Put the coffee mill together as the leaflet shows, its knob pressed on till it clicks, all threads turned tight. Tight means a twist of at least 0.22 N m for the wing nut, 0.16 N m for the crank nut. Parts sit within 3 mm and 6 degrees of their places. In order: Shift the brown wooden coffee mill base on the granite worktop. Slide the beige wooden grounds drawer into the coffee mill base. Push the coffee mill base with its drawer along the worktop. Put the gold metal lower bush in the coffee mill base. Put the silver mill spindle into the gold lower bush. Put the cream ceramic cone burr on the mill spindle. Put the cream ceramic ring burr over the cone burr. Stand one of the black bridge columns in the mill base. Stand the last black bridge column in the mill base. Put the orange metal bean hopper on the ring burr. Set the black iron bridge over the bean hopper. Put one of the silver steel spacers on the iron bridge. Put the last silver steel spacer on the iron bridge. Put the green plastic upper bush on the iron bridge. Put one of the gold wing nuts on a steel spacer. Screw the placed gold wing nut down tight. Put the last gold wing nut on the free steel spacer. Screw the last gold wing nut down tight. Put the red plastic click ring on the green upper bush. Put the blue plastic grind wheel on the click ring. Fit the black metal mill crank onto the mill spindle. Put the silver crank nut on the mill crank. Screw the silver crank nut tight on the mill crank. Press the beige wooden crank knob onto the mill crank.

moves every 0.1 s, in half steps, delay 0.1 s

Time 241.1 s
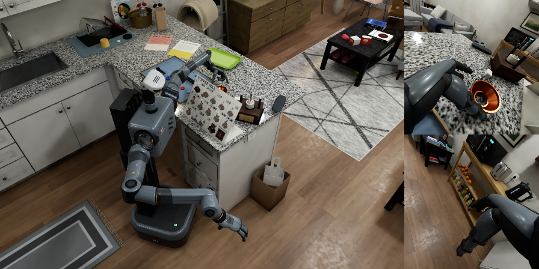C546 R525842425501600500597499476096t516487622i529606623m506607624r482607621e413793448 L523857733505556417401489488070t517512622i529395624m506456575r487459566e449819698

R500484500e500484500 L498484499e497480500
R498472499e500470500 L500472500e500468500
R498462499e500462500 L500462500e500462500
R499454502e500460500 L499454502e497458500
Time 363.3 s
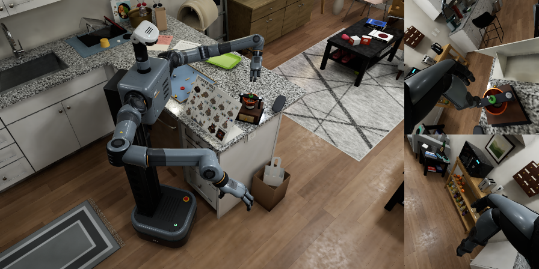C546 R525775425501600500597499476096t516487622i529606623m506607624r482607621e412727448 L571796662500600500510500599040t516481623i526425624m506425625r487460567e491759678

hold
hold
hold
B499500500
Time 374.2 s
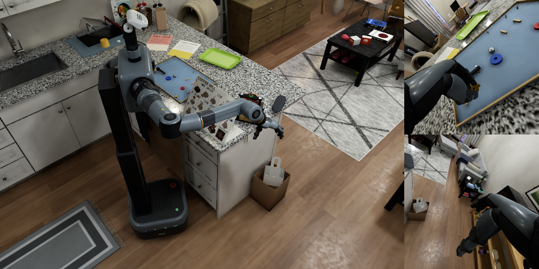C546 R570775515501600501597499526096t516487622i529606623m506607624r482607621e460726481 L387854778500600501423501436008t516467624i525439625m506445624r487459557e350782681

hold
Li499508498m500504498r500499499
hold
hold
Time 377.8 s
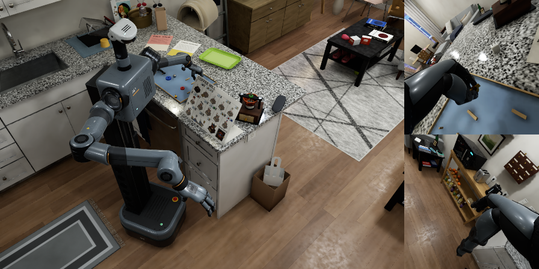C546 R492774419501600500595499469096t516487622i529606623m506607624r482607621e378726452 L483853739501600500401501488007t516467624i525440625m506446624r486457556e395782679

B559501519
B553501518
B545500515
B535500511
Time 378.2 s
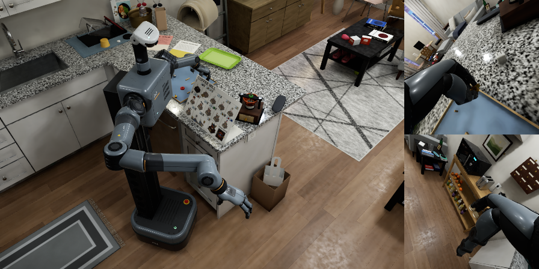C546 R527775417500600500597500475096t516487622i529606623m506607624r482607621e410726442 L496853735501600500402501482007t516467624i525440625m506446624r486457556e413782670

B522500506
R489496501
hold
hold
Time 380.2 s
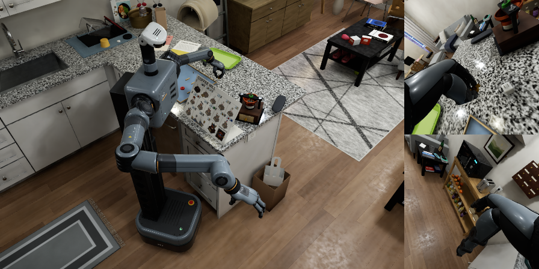C546 R536774417501600500597499476096t516487622i529606623m506607624r482607621e423726439 L523838726501600500400501504007t516467624i525440625m506446624r486457556e428778674

L591470448498526499500
L589470444498526499500
L586474441500524500500
L583476436500524500500
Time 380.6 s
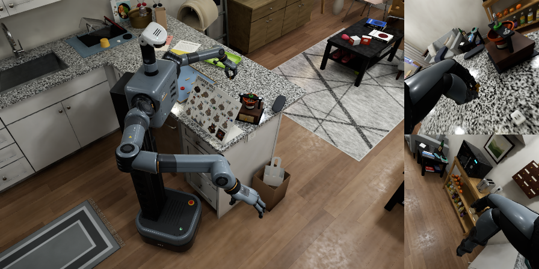C546 R536775417501600500597499476096t516487622i529606623m506607624r482607621e423726439 L543832714500600499403501524007t516467624i525440625m506446624r486457556e442777679

L579476430500526500500
L576476425500526500500
L573478423500526497500
L567480420498526499500t503489497
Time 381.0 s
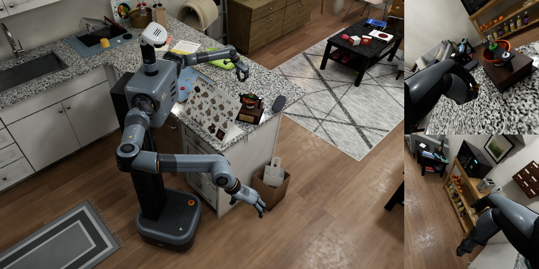C546 R536775417501600500597499476096t516487622i529606623m506607624r482607621e423726439 L561827698500600500409500542007t516467624i525440625m506446624r486457556e456776680

L564482415500526500500
L560484413500526500500
L556486409498526499500
L551490408498526499500
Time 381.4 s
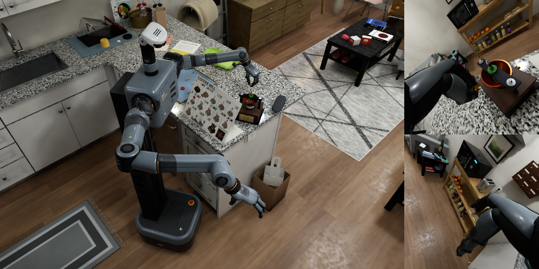C546 R536774417501600500597499476096t516487622i529606623m506607624r482607621e423726439 L575823679500600499420500560008t517467624i525440625m506446624r486457556e469775678

L546494411500526500500
L534498422500526500500
L525502438498522499500
L516510459498514499500
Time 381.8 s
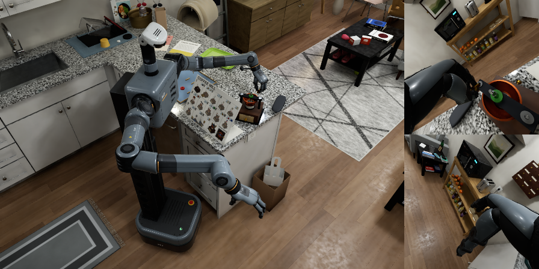C546 R536775417501600500597499476096t516487622i529606623m506607624r482607621e423726439 L584822661500600500433500574008t517467624i525440625m506446624r486457556e481775673

L509512476500508500500
L503508490
hold
hold
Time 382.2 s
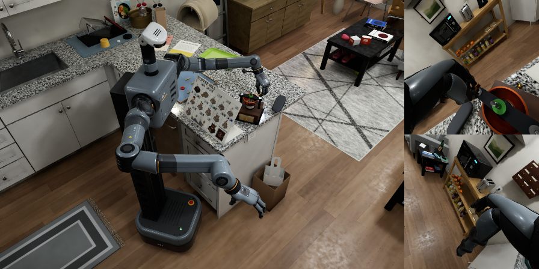C546 R536775417501600500597499476096t516487622i529606623m506607624r482607621e423726439 L586824656499600499437500578008t517467624i525440625m506446624r486457556e485776670

hold
L502498501497500500500
L503500503493500502500
L503500503493500502500
L503500503495500503500t501489496i499509497
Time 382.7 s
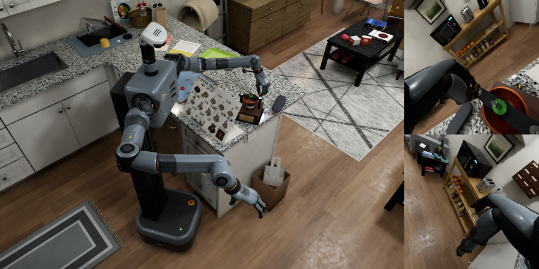C546 R536775417501600500597499476096t516487622i529606623m506607624r482607621e423726439 L586824656499600497437502578008t517467624i525440625m506446624r486457556e486776670

L502498501493500505500
L500500503495500503500
L502500501496500502500
hold
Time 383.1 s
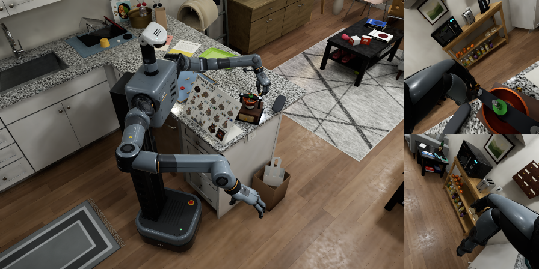C546 R536775417501600500597499476096t516487622i529606623m506607624r482607621e423726439 L587824657496600493437503578007t516467623i525440625m506446624r486457556e488776669

hold
hold
L497504500498500499500
L497506500497500497500
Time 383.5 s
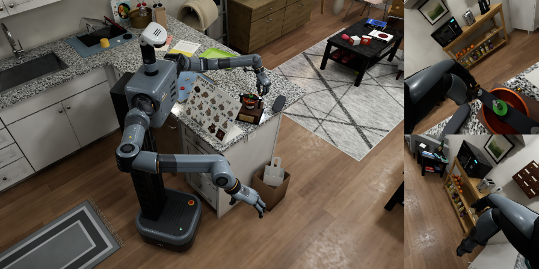C546 R536775417501600500597499476096t516487622i529606623m506607624r482607621e423726439 L587824657496600491437504578007t516467623i525440625m506446624r486457556e489776668

L499508502
L499510502
L500510500
L500510500
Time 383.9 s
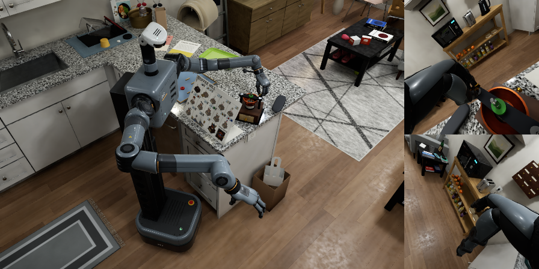C546 R536774417501600500597499476096t516487622i529606623m506607624r482607621e423726439 L586826657497599490437506578007t516467623i525440625m506446624r486457556e488776668

hold
hold
L502508501500500500500
hold
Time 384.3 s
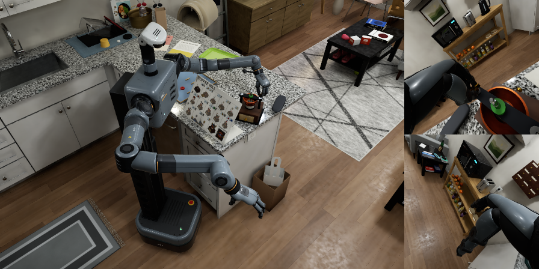C546 R535774417501600500597499476096t516487622i529606623m506607624r482607621e423726439 L586827657497599490437506577007t516467623i525440625m506446623r486457556e488777668

L500506500
L501504498
L503502500500500503500
hold
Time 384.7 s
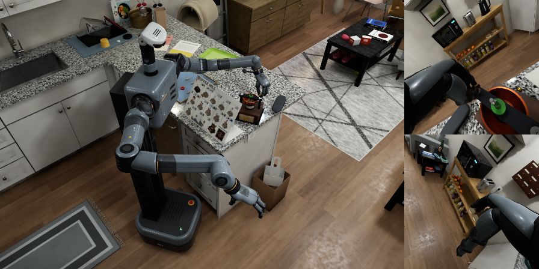C546 R536775417501600500597499476096t516487622i529606623m506607624r482607621e423726439 L586827657497599490437506577007t516467623i525440625m506446623r486457556e488777668

L502504501499500502500
hold
hold
L499504502
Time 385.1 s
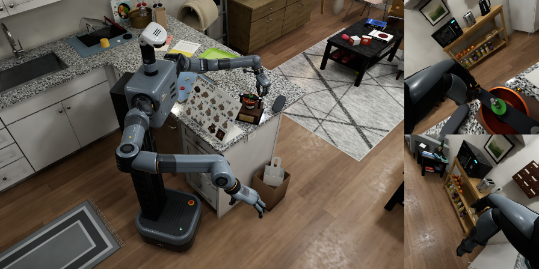C546 R536775417501600500597499476096t516487622i529606623m506607624r482607621e423726439 L586827657496599489437506577007t516467623i525440625m506446624r486457556e489776668

L497504500
L498504499
L500504497
hold
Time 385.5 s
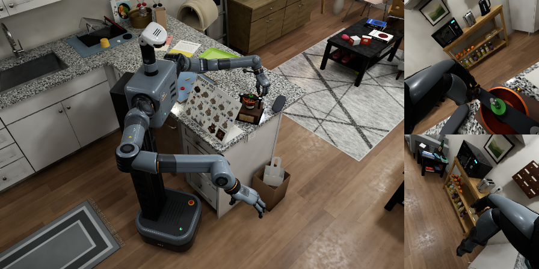C546 R536774417501600500597499476096t516487622i529606623m506607624r482607621e423726439 L586827657496599490437506577007t516467623i525440625m506446624r486457556e489776668

L503504497
L504504498
L503504500
L502500504
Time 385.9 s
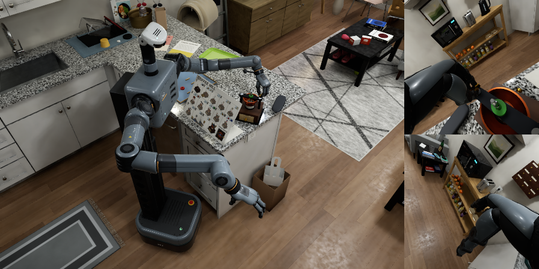C546 R536775417501600500597499476096t516487622i529606623m506607624r482607621e423726439 L587827656496599489437506577007t516467623i525440625m506446624r486457556e489776667

hold
L497498503
L495498503t502493499i500506498m500501500
L496500502
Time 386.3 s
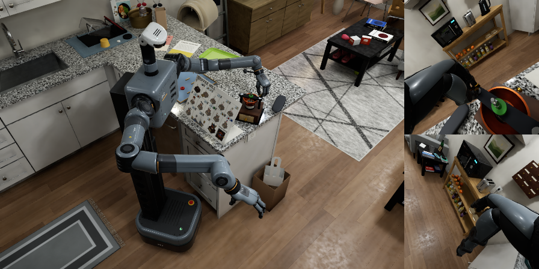C546 R536775417501600500597499476096t516487622i529606623m506607624r482607621e423726439 L587827657496599489437506577008t516467623i525440625m506446624r486457556e489776667

L497502500i499507498
L497502497t501493498
L498500496
hold
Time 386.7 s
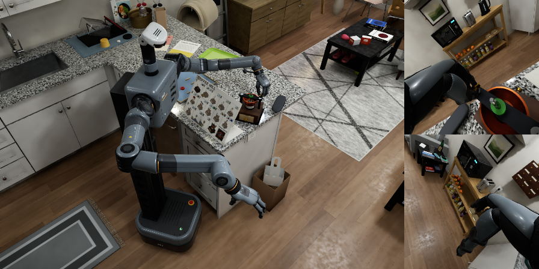C546 R536775417501600500597499476096t516487622i529606623m506607624r482607621e423726439 L586827656496599490437506577008t516467624i525439625m506445624r486457556e489777668

L501500496
L504500498
hold
L500500503
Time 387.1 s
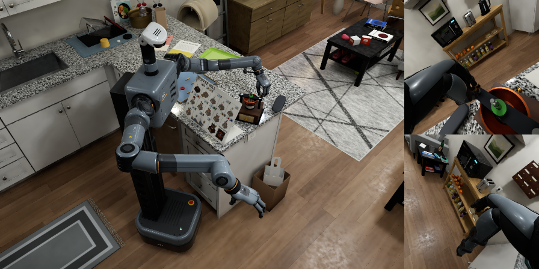C546 R536774417501600500597499476096t516487622i529606623m506607624r482607621e423726439 L587827656496599489437506577008t516468624i525440625m506445624r486457556e489777667

L497500503
hold
L497500500
hold
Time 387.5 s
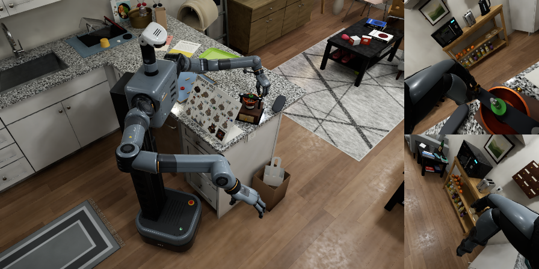C546 R536775417501600500597499476096t516487622i529606623m506607624r482607621e423726439 L587828657496599489437506577008t516467623i525440625m506445624r486457556e489777667

hold
L500502500
L500502500500500503500
L500502500
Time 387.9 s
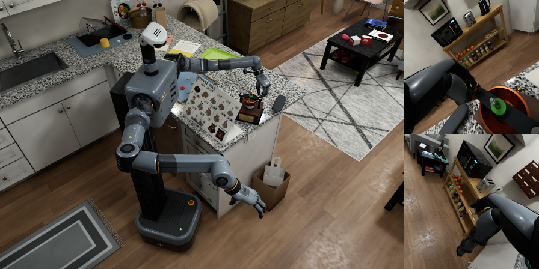C546 R536775417501600500597499476096t516487622i529606623m506607624r482607621e423726439 L587828656496599489437505577008t516467623i525440625m506445624r486457556e489777667

L500502500t501494499i500505499
Lt500498500i500502500m500501500
Lt500501500i500499500m500499500
Lt500501500
Lt500502500i500498500m500498500
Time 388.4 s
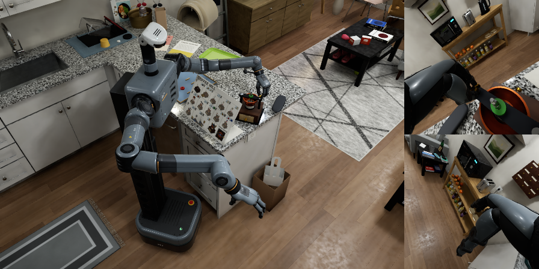C546 R536775417501600500597499476096t516487622i529606623m506607624r482607621e423726439 L587828656495599490437505577010t516468624i525438625m506445625r486457556e490776667

Lt500503500i500498500m500497500
Lt500506500i500495500m500492500r500501502
Lt501510500i501491499m500485500r500501505
Lt501514500i501487499m500482500r500502507
Lt501509500r500502506
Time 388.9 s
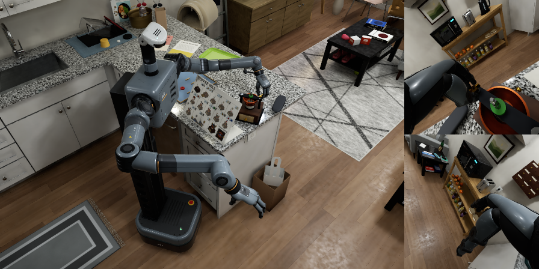C546 R536775417501600500597499476096t516487622i529606623m506607624r482607621e423726439 L587828656495599490437505577023t516474624i525433625m506436624r487458558e490777667

Lr500501505
hold
Lr500500502
hold
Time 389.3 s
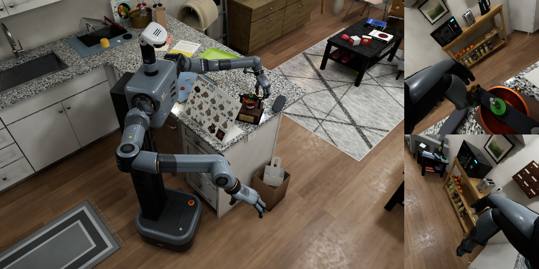C546 R536775417501600500597499476096t516487622i529606623m506607624r482607621e423726439 L587828656495599490437505577044t517483624i526423624m506423624r487460565e490777667

Lr500500501
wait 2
L506498487511500493500t500501500i500499500m500499500
L513498474522500489500
L521498481516500493500
L527498496
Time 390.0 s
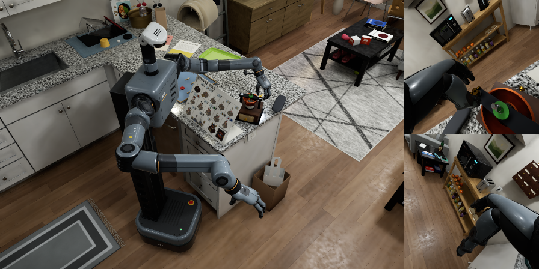C546 R536774417501600500597499476096t516487622i529606623m506607624r482607621e423726439 L588828654499600498437501578045t517484624i526422624m506422624r487460567e488777667

L531500497
L530500488
L523500478
L512500469t499496499
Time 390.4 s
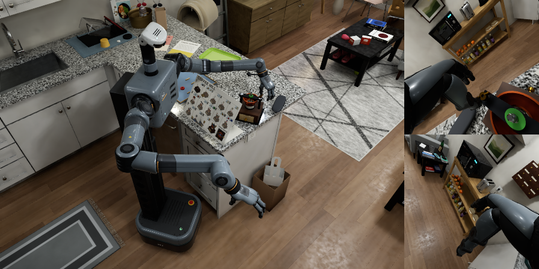C546 R536774417501600500597499476096t516487622i529606623m506607624r482607621e423726439 L594828653500600500437500578049t517488624i526422624m506422624r487460567e494776664

L498500465t500495499
L486498466t501494499
L475498474t502494500e473506517
L466500488
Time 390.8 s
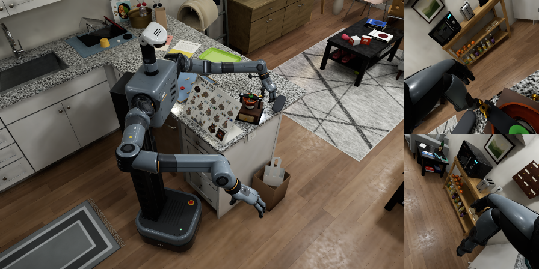C546 R536775417501600500597499476096t516487622i529606623m506607624r482607621e423726439 L595828646500600500437500578047t514486623i526422624m506422624r487460567e494777663

L465502502t503498500
L469502513t503500501
L477502525t503502501
L489502532t503504501
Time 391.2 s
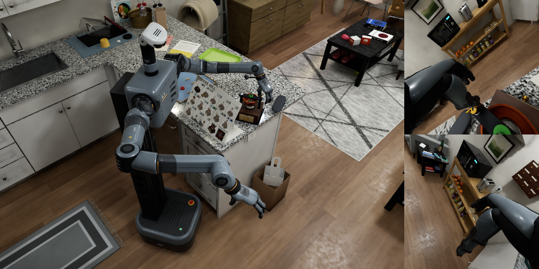C546 R536775416501600500597499476096t516487622i529606623m506607624r482607621e423726439 L588828646500600500437500578041t516479623i526422624m506422624r487460567e487778668

R502500501 L502502535t501506501
L515502533t500507500
L527500524t497508500
L533500514t496506500
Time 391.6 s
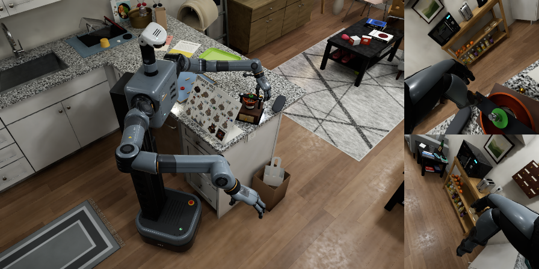C546 R536775416501600500597499476096t516487622i529606623m506607624r482607621e423726439 L588828652500600500437500578043t521482624i526422624m506422624r487460567e487777668

R502500501 L537500496t495503500
L532500482
L521498474t496498500
L511498468t497495500
